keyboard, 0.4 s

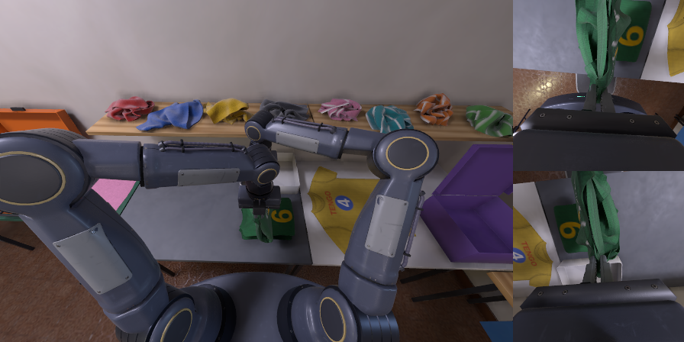R 10 489 402, 0 100 0, -100 0 2, 6. L 8 489 258, 0 100 0, 100 0 -2, 7. Base. Head 0 48. Camera 771, 0 74 67, 100 0 0

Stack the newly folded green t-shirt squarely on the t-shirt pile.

R> d1 x2 L> d1 x2 B -1 -47 0.0
